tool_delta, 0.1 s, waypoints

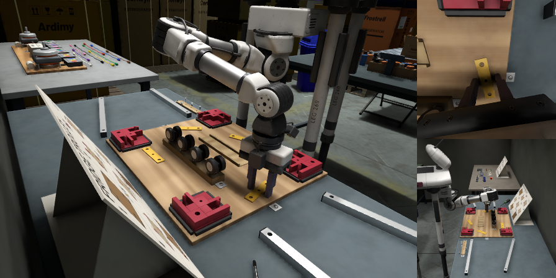R 143 408 560, 0 100 0, 76 0 -65, 38. Base. Camera 420, 2 45 89, 100 -5 0

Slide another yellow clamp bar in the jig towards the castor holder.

R499499501501499500462 B500500500
